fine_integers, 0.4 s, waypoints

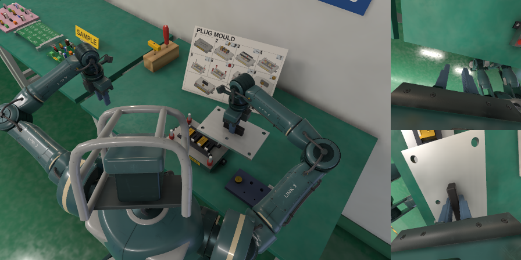R 461 -101 162, 0 -1 -100, 97 -23 0, 16. L 383 396 183, 3 0 -100, -29 -96 -1, 30. Base. Camera -173 -188 944, 58 21 -79, 37 -93 2
46115,-10137,16182,24620,19437,-139,1591,38290,39565,18349,-31054,4606,-417,2975,0,0,0

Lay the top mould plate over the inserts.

38062,4040,15228,25205,18587,-110,0,38234,39566,18416,-31056,4608,-444,2975,3,-3,5
